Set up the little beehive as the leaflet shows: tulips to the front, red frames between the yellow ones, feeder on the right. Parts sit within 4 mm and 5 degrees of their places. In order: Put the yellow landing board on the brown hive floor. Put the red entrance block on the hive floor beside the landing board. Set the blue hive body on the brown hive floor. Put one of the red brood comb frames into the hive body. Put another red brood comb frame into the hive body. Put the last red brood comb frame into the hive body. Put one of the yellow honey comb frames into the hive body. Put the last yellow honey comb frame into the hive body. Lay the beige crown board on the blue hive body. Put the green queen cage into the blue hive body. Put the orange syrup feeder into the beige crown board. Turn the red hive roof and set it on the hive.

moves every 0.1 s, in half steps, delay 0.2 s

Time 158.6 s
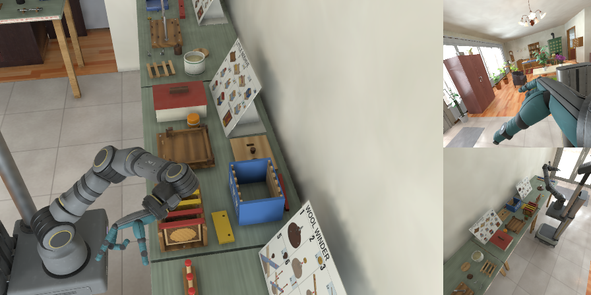C543 R449701382492549413401486501061t513489603i513589604m505537563e425717469

R568618496567454527500e505502494
R578640508580442530500e505502494
R588656524590432534500e506502490
R593670545597420535500e506502490
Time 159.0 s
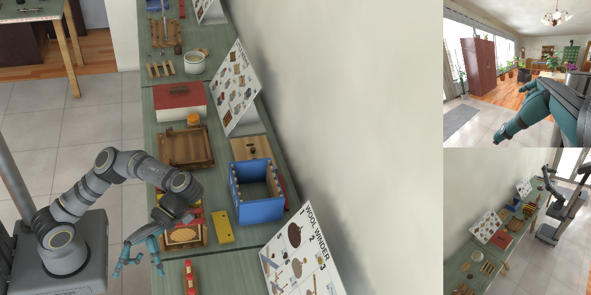C543 R458718381500573432406477475061t513489603i513589604m505537563e426718468

R598680568601408533500e506502490
R596682593605396529500e506502490
R594676617605386523500e506502490
R588664642606378516500e505500488
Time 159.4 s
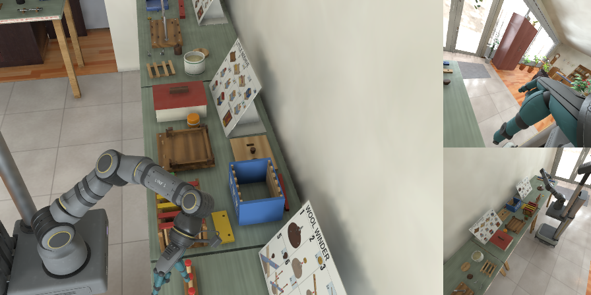C543 R474748391502598482434488426061t513489603i513589604m505537563e427719467

R581648659602374505500e505500488
R573630674600372492500e505500488
R562608683595374480500e504500490
R554584687589378466500e504500490
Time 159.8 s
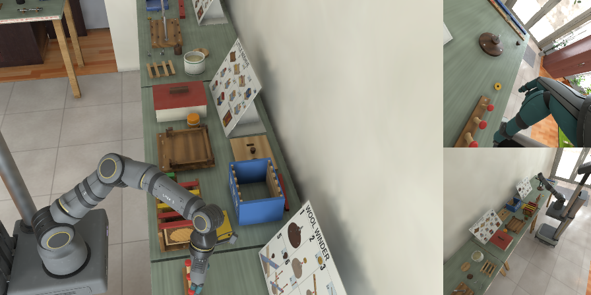C543 R488775416483591538495537407061t513489603i513589604m505537563e429720465

R547564683582386455500e502500491
R542544676575396446500e504500493
R536528665567406439500e504500493
R532514654558420434500e502500494
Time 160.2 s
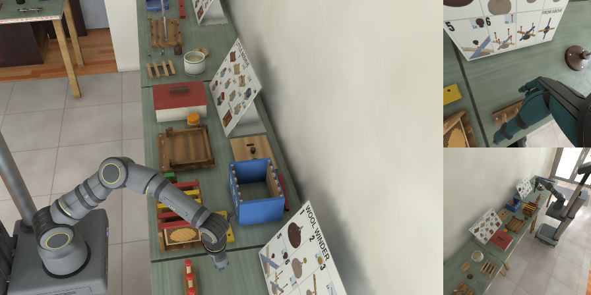C543 R496789448461570560557569456061t513489603i513589604m505537563e429720464

R527502639552432432500e501500493
R525494623545446433500
R521488606539458438500
R520486589532468443500
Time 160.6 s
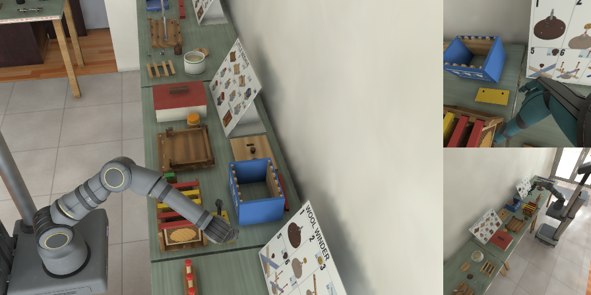C543 R501792473457565563587547511061t513489603i513589604m505537563e430721463

R516486576525476450500
R514486560520484459500
R510488543515488468500
R507490528511492478500
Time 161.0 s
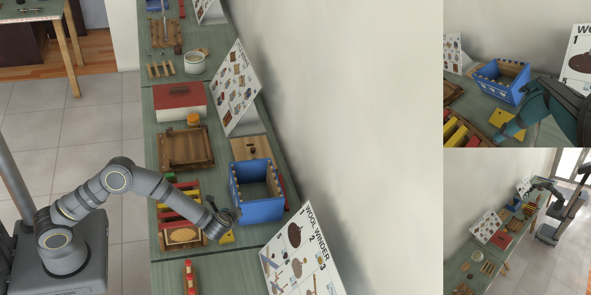C543 R505790488465566567593514534061t513489603i513589604m505537563e430720462

R505494515506496487500
hold
hold
hold
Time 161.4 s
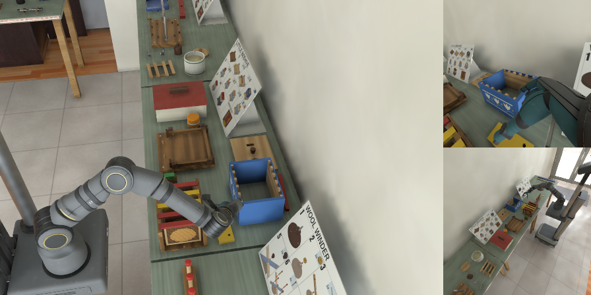C543 R506789493471566569592500539061t513489603i513589604m505537563e430721462

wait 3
R500498497
hold
hold
R500520497t500505501i500496501
R497544497
R496574496t500505501i500495501
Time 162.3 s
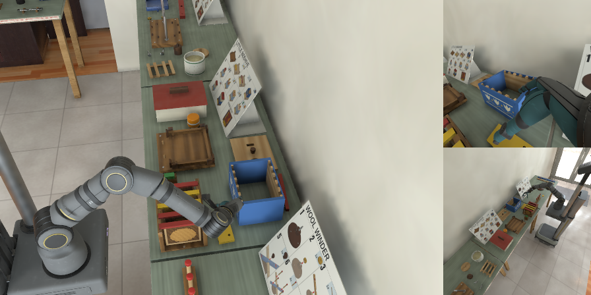C543 R506789493471566570592500539059t513491604i513588604m505537563e430721462

R496594496t500505501i500495501m500500499
R494612495t500511502i500488502m500500498
R493624496500502500500t500501500i500499500m501500500e536570502
R493622496m500500501
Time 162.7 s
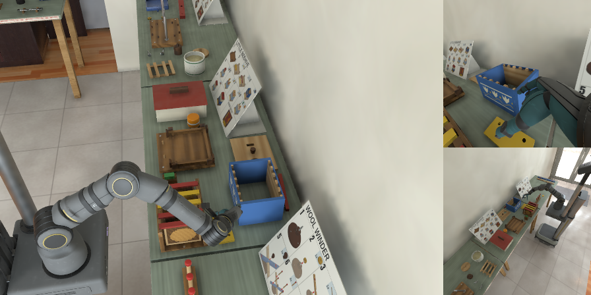C543 R505803493471566570592500539047t513498605i513579606m505537562e435727461

R493614496m500500501
R494596498
R496582496i500501500
R499562499
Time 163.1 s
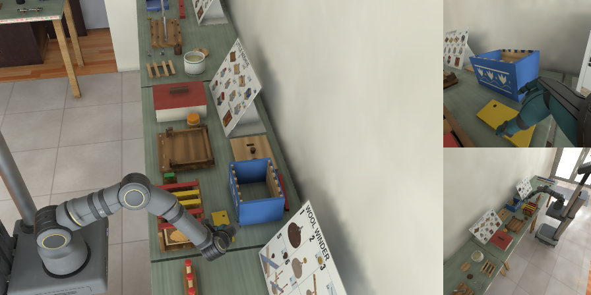C543 R504823493471566570592500538050t513497605i513581605m505537563e440740461

R499546499
R500526500
hold
hold
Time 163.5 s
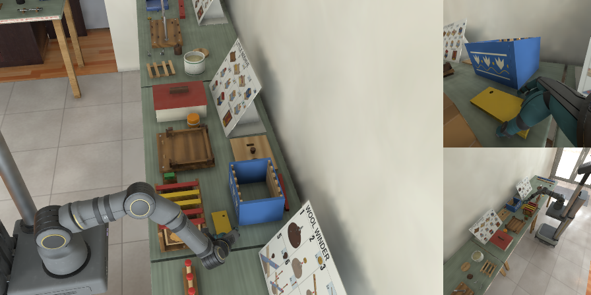C543 R504832493471566570592500538050t513497605i513582605m505537563e442746460

hold
Rt500503500i500497500
Rt500505500i500495500
hold
Rt499504500i500496500
Rt499504500i500496500
Rt499504500i500496500
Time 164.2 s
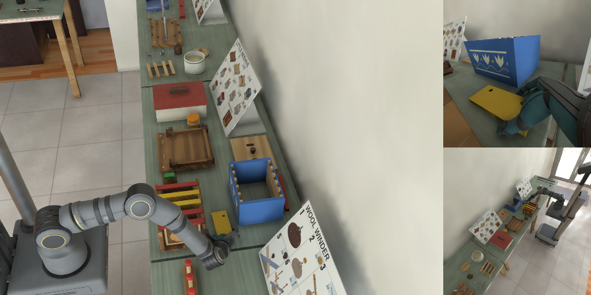C543 R504832493471566570592500538042t513502605i513575606m505537563e442746460

Rt499504500i499496500
Rt499504500i499496500
Rt499500500i500499500
Rt500505500i501494500m500500499
Rt500511500i501488500m500500497
Rt500515499i501485499
R500496497m500500497
